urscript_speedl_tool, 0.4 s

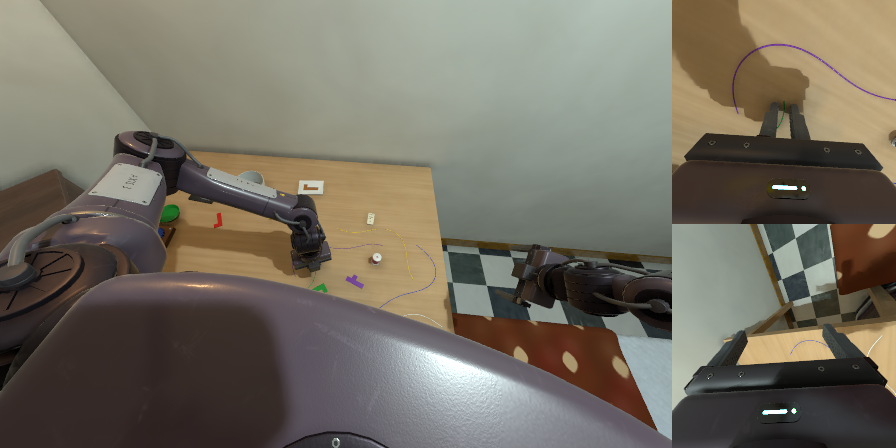R 443 558 173, 10 90 43, -35 43 -83, 110. L -74 716 239, 0 100 0, 96 0 29, 16. Base. Camera 728, 0 87 49, 100 0 0

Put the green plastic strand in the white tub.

speedl(in_tool([0.000, 0.000, 0.000, 0.00, 0.00, 0.00]), a=5) # right
rq_move(0) # right
speedl(in_tool([0.001, 0.001, 0.003, 0.00, 0.00, 0.00]), a=5) # left
rq_move(255) # left
set_base([0.000, 0.000, 0.000])
